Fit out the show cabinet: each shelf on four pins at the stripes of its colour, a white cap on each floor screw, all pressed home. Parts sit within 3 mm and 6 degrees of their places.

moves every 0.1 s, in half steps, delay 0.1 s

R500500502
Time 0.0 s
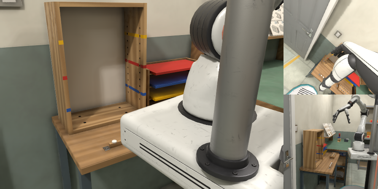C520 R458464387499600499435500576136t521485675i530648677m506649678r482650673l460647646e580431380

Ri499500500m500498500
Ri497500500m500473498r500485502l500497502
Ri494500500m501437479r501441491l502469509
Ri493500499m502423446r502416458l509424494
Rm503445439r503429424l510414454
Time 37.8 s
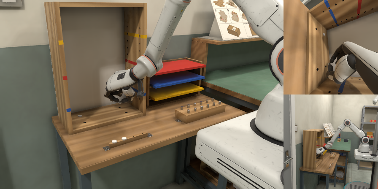C520 R475604511502584555402490518000t524550654i526581657m509562600r486558589l469556581e545468428

R496518535496514500500
R500518515497508501500
R502512505
R504508500
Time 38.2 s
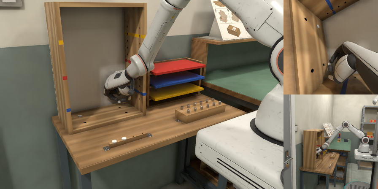C520 R473608522509587549406492532000t524550654i526581657m509562600r486558589l469556581e542474432

hold
hold
hold
hold
hold
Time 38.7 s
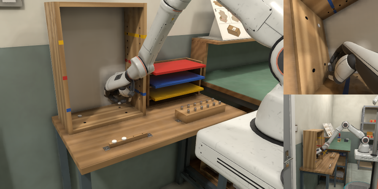C520 R473609522509586550406491532000t524550654i526581657m509562600r486558589l469556581e542475432

hold
R499504497
R497508497
R497510497
R500510500
R502508501
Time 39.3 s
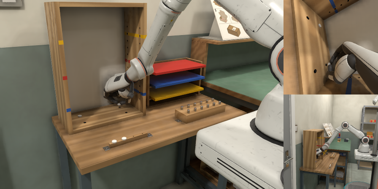C520 R473611521509586550406491532000t524550654i526581657m509562600r486558589l469556581e541476432

R503506499
R501506498
R501506498
R503504499
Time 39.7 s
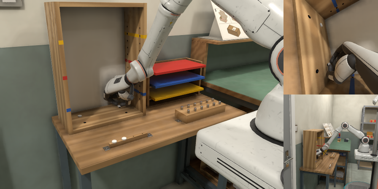C520 R473613521509586550406491532000t524550654i526581657m509562600r486558589l469556581e540478433

R505506498
hold
hold
hold
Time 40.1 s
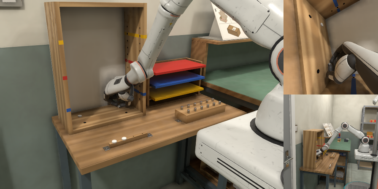C520 R473614521509586550406491532000t524550654i526581656m509561600r486558589l469556581e540478433

R503500499t501504499i501496499
R500498500t501503499i501497499
Rt500501500i500499500
Rt500498500i499503500
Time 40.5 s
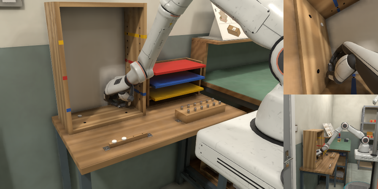C520 R473614521509586550406491532000t524552654i526579656m509561600r486558589l469556581e540478433

Rt500497500i499504500
R503498499t500495500i499506500m500500501r500500501l500500501
Rt500495500i499507500m500500503r500500503l500500502
hold
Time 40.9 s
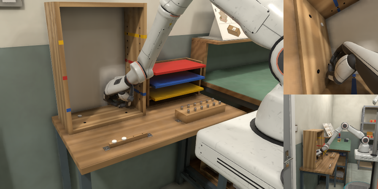C520 R473614521509586550406491532003t524549654i525583656m509561600r486558589l469556581e540478433

Rm500500503r500500503l501500502
Ri500501501m500500503l501500502
Rr500500502
hold
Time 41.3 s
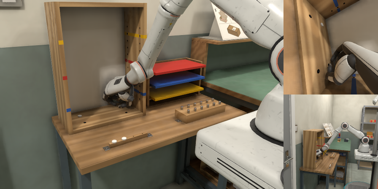C520 R473614521509586550406491532009t524545654i525589656m509561604r486557593l470556583e540478433

R504492500
R508486497
R518486494
R527492492
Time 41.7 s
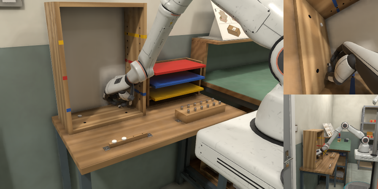C520 R473613521509586550406491532009t524545654i525589657m509561605r486557594l470556584e541477433

R522498494
R512502497
R506504496
R503506497
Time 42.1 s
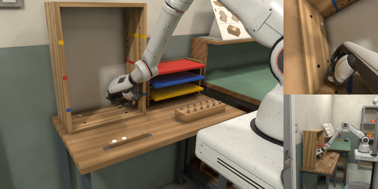C520 R477612520509586550406491532009t524545654i525589657m509561605r486557594l470556584e543475433

R503508499
R503510499
R505510498
R506512496
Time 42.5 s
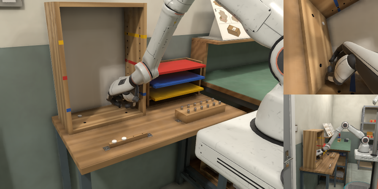C520 R478614520509586550406491532009t524545654i525589657m509561605r486557594l470556584e542476434

R506516496t501499501
R506518496t502498503
Rt503497503
Rt504497504
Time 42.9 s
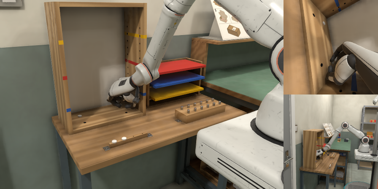C520 R478615520509586550406491532008t522546652i525589657m509561605r486557594l470556584e542477434

Ri500499499
Rt504496504
Rt505496505
R506522496t505495505i500498499
R507526494t506495506
Rt506494506
Rt507494506
Rt507493507
Rt508493507
R509528495i500498500
R509532495t506494505
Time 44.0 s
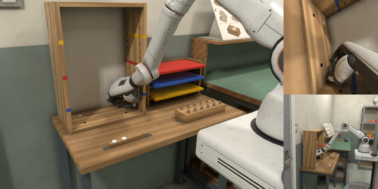C520 R478615520509586550406491532007t523546653i525589656m509561605r486557594l470556584e542477434

R509536493t503499502i500497499m500501499r500500499l500500499
Rt503502500i501496498m500500495r500500496l501500496
R509536493i501495498
Rt503502501m500500495r500500496l501501496
Rt503502501i501494499m500500495r500500496l501501496
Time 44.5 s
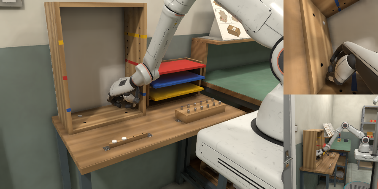C520 R478615520509586550406490532007t522547652i525589655m509561601r486557590l470556581e542477434

R509530493t503502501i501494499r500500496
R506516496m500500496r500501496l500501497
R503502499m500500496r500501496l500501497
R503498499
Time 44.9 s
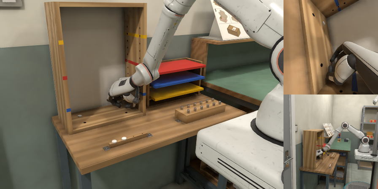C520 R478615520509586550406491532005t522548652i525588655m509562596r486557586l470557577e542477434

R503496497t502501501m500500496r499501496l500501497
R503492497t501500501i500498500m500501497
R503486499t500494503i499505502m500500509r500499506l500498505
R502480501
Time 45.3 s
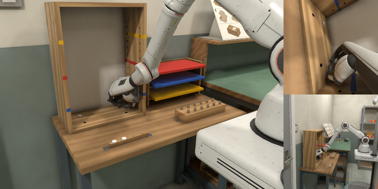C520 R478614520509586550406491532002t525550653i526583654m509562591r486559581l469559573e542476434

R500480500
R501488498t500499500m499500503r500500503l500500502
Rm499500503r500500503l500500502
Rm500500503l500500502
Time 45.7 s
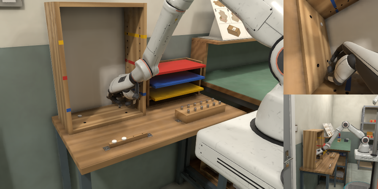C520 R478611520509586550406491532010t524544655i525588656m509561601r486557589l469556580e543474432

Rm500500503r500500503l501500502
Rm500501502r500500503l501500502
Rl501500502
Rl500500502
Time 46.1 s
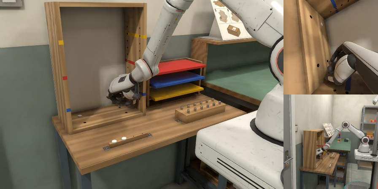C520 R478611520509586550406491532010t524544655i525589657m509562605r486557593l470556583e543474432

Rl500499502
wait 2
R500494500507494499500
R496492500516488498500t500504499i500496499m500500499r500500499l501500499
R494492499523484497500t500502500i500498500m500500501r499500500l501500500
R494494499526482496500t501504499i501496499m500500499r500500499l500500499
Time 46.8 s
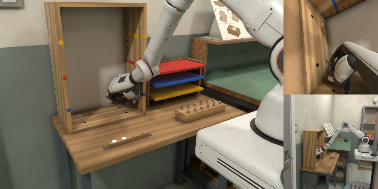C520 R477610521508583555404490528009t524545654i525588656m509562605r486557594l470555585e543474432

R490494502528480497500t501508497i501492497m500500496r500501496l500501497
R490498502528480497500t500500499i500499500m500500501r500500501l500501500
R493504501528480497500t499498501i499502501l500500501
R495504502525482498500i499504502
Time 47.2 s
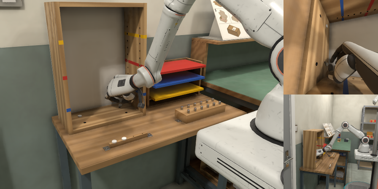C520 R475608522501570571401490512000t525552652i526582655m509561602r486557591l470556583e542476433

R497504503519486497500
R497502501514490497500
R498500499509494499500
Rl501500500
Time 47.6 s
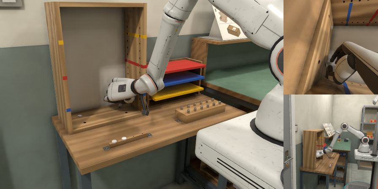C520 R473609523495558581400491500005t524547654i525586657m509561605r486557594l469555584e541480435

hold
hold
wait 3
R505504504
R506512507
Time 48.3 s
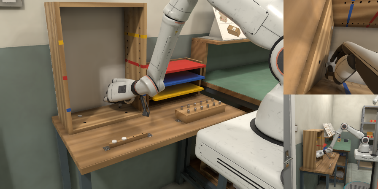C520 R473609523494557582400491499005t524547654i525586657m509561605r486557594l470555584e540480435

R506514507
R502510505
R503506503
R503504503
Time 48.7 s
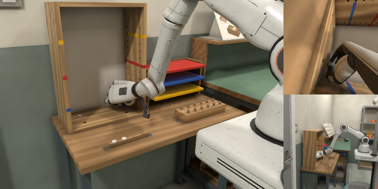C520 R473612525494557582400491499005t524547654i525586657m509561605r486557594l470555584e540483437

hold
R502500501
hold
hold
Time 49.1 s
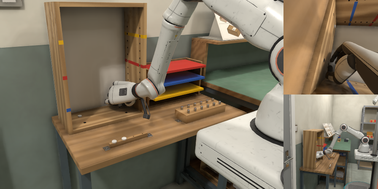C520 R474613525494557582400491499005t524547654i525586657m509561605r486557594l470555584e540484438

hold
hold
hold
hold
R501498498
R499498497
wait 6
Rt501505500i501495500
hold
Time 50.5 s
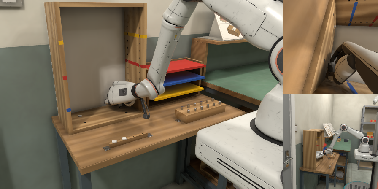C520 R473613525494557582400491499005t524547654i525586657m509561605r486557594l470555584e540484438

Rt500504500i500495500
Rt500499500i500498500
Ri500498499m500500498r500500498l500500499
Rt500500499m500500497r500501497l500500498
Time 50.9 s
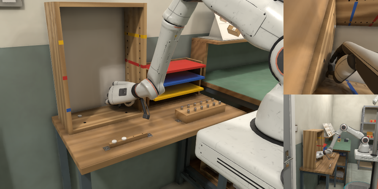C520 R473613525494557582400491499000t524551655i525582657m509561605r486557594l470555584e540484438

Rt500501500i500498499m500500496r500501496l500501497
Rr500501497
Rm500500498r500500498l501500498
Rt500502499m500501498
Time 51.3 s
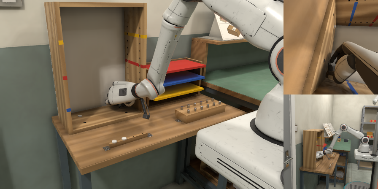C520 R473613525494557582400491499000t524550655i526581657m509561602r486558590l470556582e540484438

Rr500500499
R503496499m500500499
R503494499
R502492501
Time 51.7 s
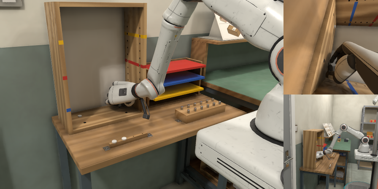C520 R473613525494557582400491499001t524550655i526581657m509562600r486558589l470556581e540484437

R500488500
R501486498496502500500
R502488496488508502500
R500490496481514503500
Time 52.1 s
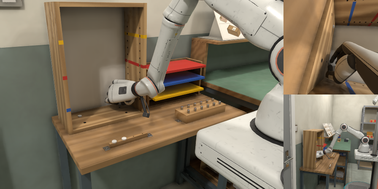C520 R473611525494558581400491499000t524550655i526581657m509562600r486558589l470556580e541482437

R498490495477518503500
R498488495472520503500
R501490494472520505500
R501492494472520505500
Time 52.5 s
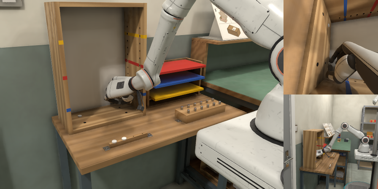C520 R473610523502571570401490513000t524550655i526581657m509562600r486558589l470556580e541478434

R501498494474518504500
R500496496480516502500
R502498496482512501500
R501496498488508502500
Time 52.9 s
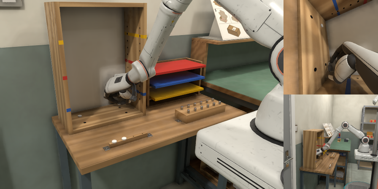C520 R473610522507582556404490527000t524550655i526581657m509562600r486558589l470556580e541476432

hold
hold
hold
hold
hold
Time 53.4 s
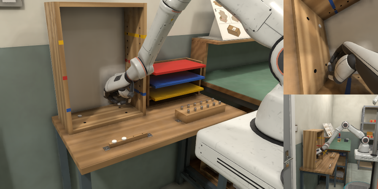C520 R473610521509586550406492532000t524550655i526581657m509562600r486558589l470556580e541475432

hold
R502508501
R502514501
R502514501
R502506501
R503504499
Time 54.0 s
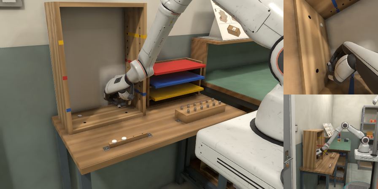C520 R473613521509586550406492532000t524550655i526581657m509562600r486558589l470556580e541477433

R503504499
R501506498
R503506499
hold
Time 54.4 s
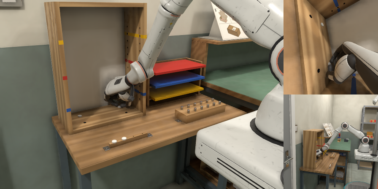C520 R473614521509586550406492532001t524550654i526581657m509562600r486558589l470556580e540478433

R503502499
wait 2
R503500499t501508497i501493497
R501498498t501509496i501492496m500500499r500500499l500500499
Rt500503499i500497499m500500499
Rt500499500i500501500m500500501r500500501l500500501
Rt500498500i500502500m500500501r500500501l500500501
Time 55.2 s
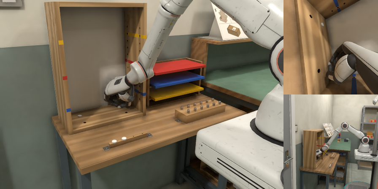C520 R473614521509586550406492532000t524550654i526581657m509562599r486557588l470556580e540478433

Rt500497500i500503500
Rt500497500i499503500
R503498499t500494500i499506500m500500501
Rt500494501m500500503r500500502l501500502
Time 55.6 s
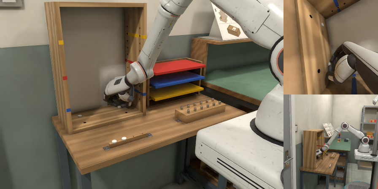C520 R473614521509586550406492532005t524547654i525585657m509562600r486557589l469556581e540478433

Rt501495501r500500503
Rt501496501m499500503l500500503
Rm499500503r500500502
R505494498
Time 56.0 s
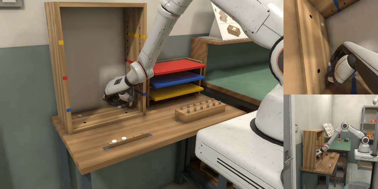C520 R473614521509586550406492532012t524542654i525589657m509562603r486557592l470556583e540478433

R510488498t501499501
R517486496t501501500
R522490494t500503500
R519494495
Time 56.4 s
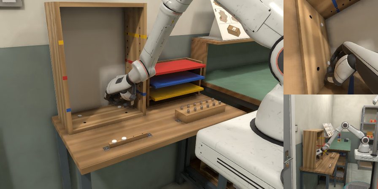C520 R476612520509586550406492532013t525542655i525590657m509561605r486557593l469556584e541476433

R512500498t499502500
R505506498
R503506497t500501500
R503508497i500499500
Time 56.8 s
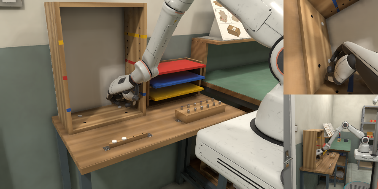C520 R477613520509586550406491532010t524544655i525589657m509561605r486557593l469556584e542475433

R504514495
R506518496i500499500
R508522492
R510526491
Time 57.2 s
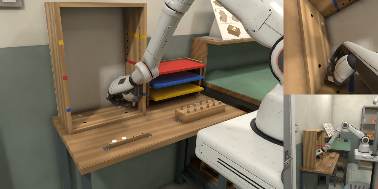C520 R477613520508586551406490532010t524544655i525589655m509561605r486557593l469556584e542476433

R510530491i500500502
R510530491i500499503
hold
Ri500499504
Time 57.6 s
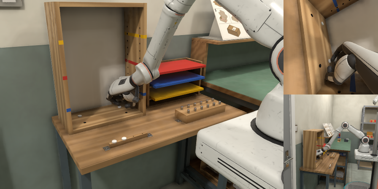C520 R477614521507586551406489532009t524545655i525589654m509562605r486557593l469556584e542477434

hold
R510526491i499500505
R507514494499500497500
R503504499500500500500
R502504501
R504504502
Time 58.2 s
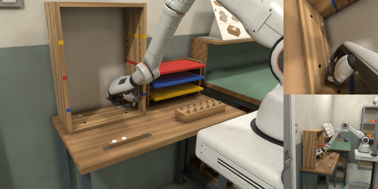C520 R477613520506586551406488532009t524545655i525588657m509561605r486557593l469556584e543476434

R504502500i499502503
R504500500i499503502
R504496502
R502488501t500502500i500499500
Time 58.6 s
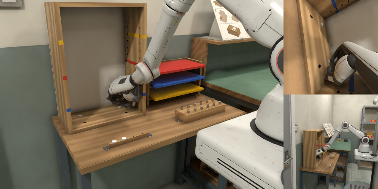C520 R477613520507586551406489532009t524545655i525588658m509561605r486557593l469556584e543476433

R502474496503496499500i501498499
R502462486504492500500i501497498
R504464460506484501500t500501500
R505474433507476499500
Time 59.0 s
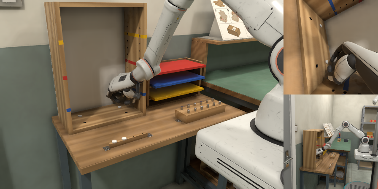C520 R477608519506585552405489529007t525546655i525587658m509562605r486557593l469556584e544472431

R506484411505472498500
R505492402501472498500
R507498397496472498500
R509500397496472498500
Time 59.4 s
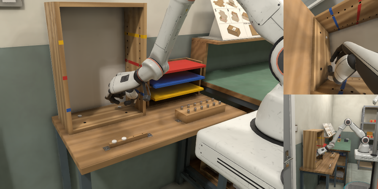C520 R478604502496582557401489510006t525547655i525587657m508562605r486557593l469556584e547464425

R510500395496472498500
R510500395494470498500
R512502396494470498500
R513502399494470498500
